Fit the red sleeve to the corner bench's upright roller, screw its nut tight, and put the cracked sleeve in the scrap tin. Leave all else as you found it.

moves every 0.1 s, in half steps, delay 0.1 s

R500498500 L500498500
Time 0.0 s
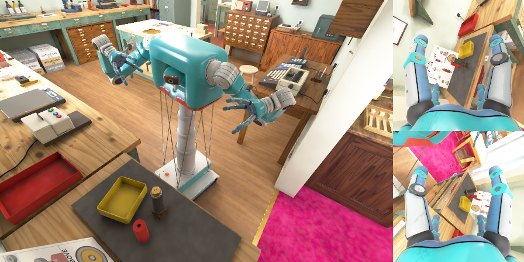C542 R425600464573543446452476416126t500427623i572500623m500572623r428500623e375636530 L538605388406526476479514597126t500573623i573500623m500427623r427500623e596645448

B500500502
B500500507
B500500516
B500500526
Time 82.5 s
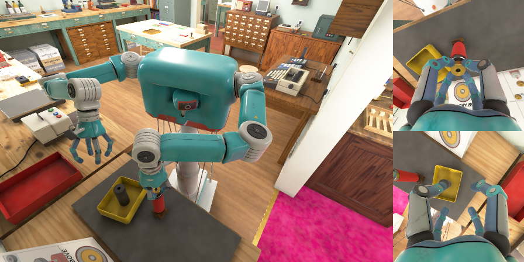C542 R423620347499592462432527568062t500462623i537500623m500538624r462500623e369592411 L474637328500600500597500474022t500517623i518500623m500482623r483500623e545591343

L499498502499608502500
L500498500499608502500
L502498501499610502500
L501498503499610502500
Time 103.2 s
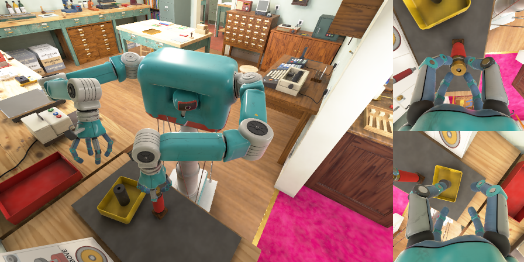C542 R423620347499592462432527568062t500462623i537500623m500538624r462500623e369592411 L474638328500600500478500597035t500524624i524500624m500476624r476500623e545589343

L501498503501392498500
L501496503501394498500e497512501
L502496501501392498500
L499498502501392498500
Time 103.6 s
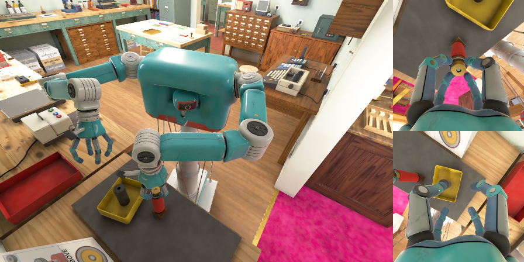C542 R423620347499592462432527568062t500462623i537500623m500538624r462500623e369591411 L474638328500600500409500542035t500524624i524500624m500476624r476500623e545590343

L501498503501392498500
L501496503501392498500
L502496501501392498500
L500498500501392498500
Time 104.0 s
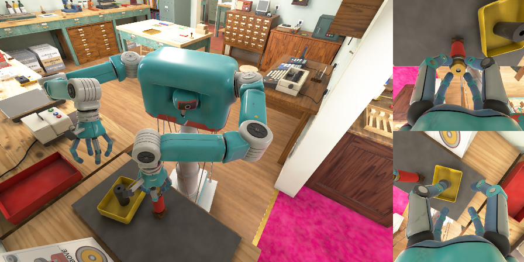C542 R423620347499592462432527568062t500462623i537500623m500538624r462500623e369592411 L474638328500600500407500462035t500524624i524500624m500476624r476500623e545591343

L499498502502392497500
L501498503502392497500
L501496503499392497500
L501496503499392497500
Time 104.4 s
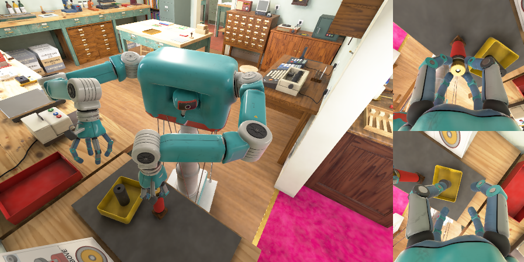C542 R423620347499592462432527568062t500462623i537500623m500538624r462500623e369592411 L474638328500600500464500407035t500524624i524500624m500476624r476500623e545591343

L501496503501392498500
L501498503501392498500
L502498501501392498500
L501496503502392497500
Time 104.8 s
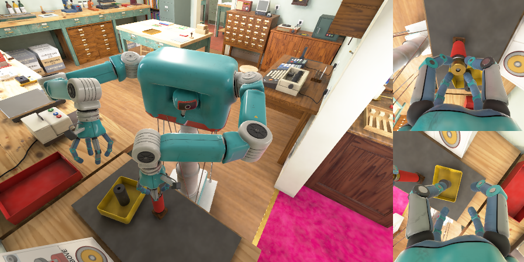C542 R423620347499592462432527568062t500462623i537500623m500538624r462500623e369592411 L474638328500600500544500410035t500524624i524500624m500476624r476500623e545591343

L501496503502392497500
L499498502501392498500
L500498500501400498500
L501496503501436498500
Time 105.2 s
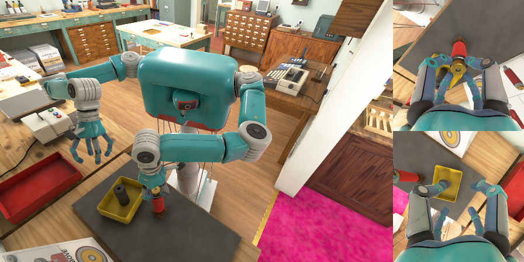C542 R423620347499592462432527568062t500462623i537500623m500538624r462500623e369592411 L474638328500600500595500469035t500524624i524500624m500476624r476500623e544592344

L501496503
hold
hold
L501498503499502502500t500494500i494500500m500506500r505500500
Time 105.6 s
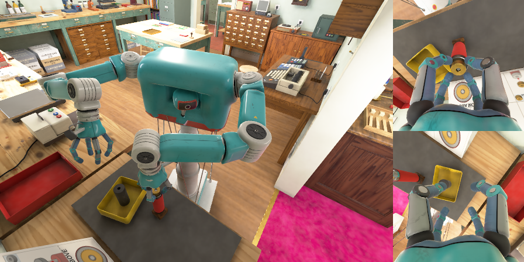C542 R423620347499592462432527568062t500462623i537500623m500538624r462500623e369592411 L474638328500600500599500488035t500524624i524500624m500476624r476500623e544592344

L501498503499506502500
L502498501500512500500t500494500i494500500m500506500r505500500
L500498500500524500500t500493499i493500499m500507499r505500500
L499498502499558502500t500498499i498500499m500502499r505500500
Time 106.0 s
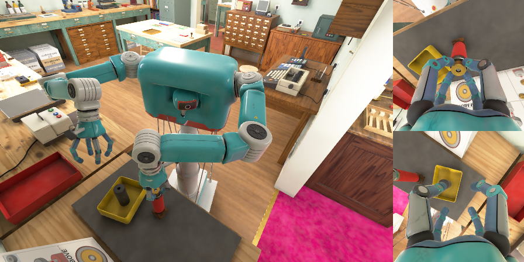C542 R423620347499592462432527568062t500462623i537500623m500538624r462500623e369592411 L474638328500600500598500481025t500519624i519500624m500481624r480500623e545592343

L501498503499590502500t500495498i494500497m500506497r505500498e500504500
L502498501499604502500t500490495i487500494m500514493r512500494
L501498503499608502500t500485492i480500489m500521489r518500489
L501496503498608503500t500485492i479500489m500522489r519500489
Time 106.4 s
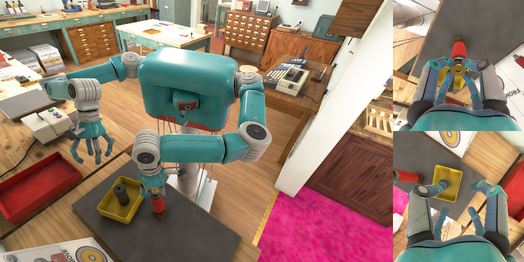C542 R423620347499592462432527568062t500462623i537500623m500538624r462500623e369592411 L474638328500600500557500418022t500517623i518500623m500482623r482500623e544592343

L501496503498610503500m500521489
L502496501498608503500
L502496501499608502500
L501496503499608502500
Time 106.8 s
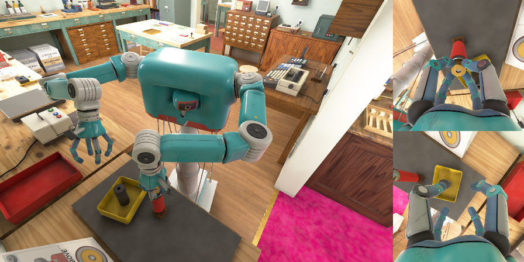C542 R423620347499592462432527568062t500462623i537500623m500538624r462500623e369592411 L474638328500600500480500402022t500517623i517500623m500482623r482500623e545591343

L499496502498610503500
L501496503498610503500
L501496503498608503500
L501496503499608502500
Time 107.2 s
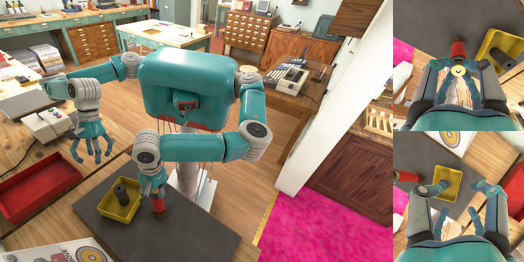C542 R423620347499592462432527568062t500462623i537500623m500538624r462500623e369592411 L474638328500600500415500448022t500517623i517500623m500482623r482500623e545590343

L502496501499610502500
L502496501501608503500
L502496501501608503500
L501496503498610503500
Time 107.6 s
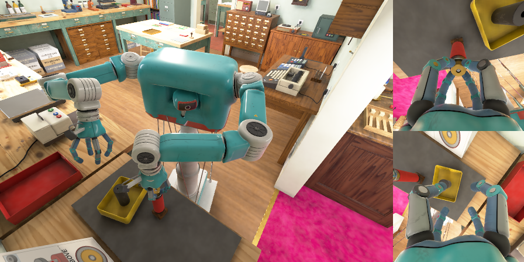C542 R423620347499592462432527568062t500462623i537500623m500538624r462500623e369592411 L474638328500600500404500527021t500517623i517500623m500482623r482500623e545590343

L501496503498608503500
L502496501499608502500
L502496501499608502500
L501496503501608503500
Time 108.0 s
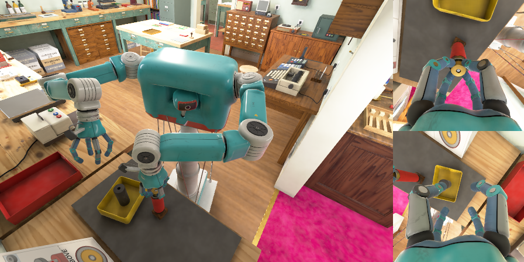C542 R423620347499592462432527568062t500462623i537500623m500538624r462500623e369592411 L474638328500600500454500589021t500517623i517500623m500482623r482500623e545589343

L501496503501608503500
L501496503499608502500
L501496503499608502500
L502496501499608502500
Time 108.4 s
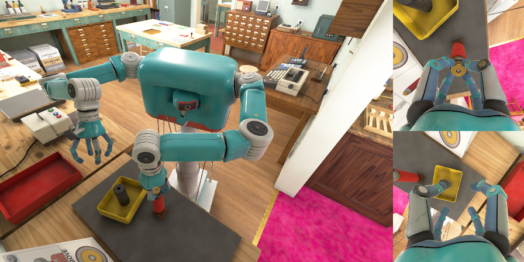C542 R423620347499592462432527568062t500462623i537500623m500538624r462500623e369592411 L474638328500600500533500594021t500517623i517500623m500482623r482500623e545589343

L502496501499608502500
L501496503499608502500
L501496503499600502500
L501496503499564502500
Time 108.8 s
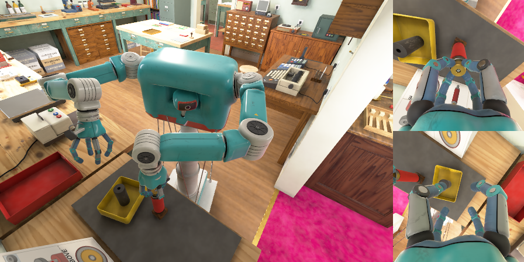C542 R423620347499592462432527568062t500462623i537500623m500538624r462500623e369592411 L474638328500600500586500551021t500517623i517500623m500482623r482500623e545589343

hold
hold
hold
L502496501500498500500t500493497i490500496m500511496r510500496
L502496501500494500500t500500501i499500500m500501500r501500500
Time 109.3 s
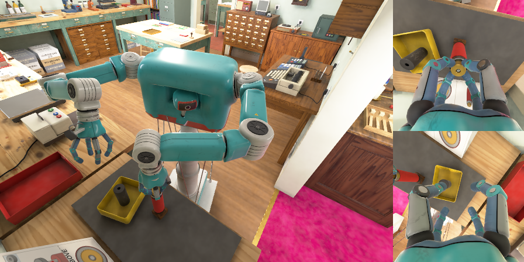C542 R423620347499592462432527568062t500462623i537500623m500538624r462500623e369592411 L474638328500600500594500534022t500517623i517500623m500482623r482500623e545589343

L501496503500488500500t500501500i501500500m500499500r499500500
L501496503501478498500t500502499i502500499m500497499r497500499
L499496502501446498500t500503499i503500499m500497499r497500499
L500498500501414498500t500505500i505500500m500495500r495500500
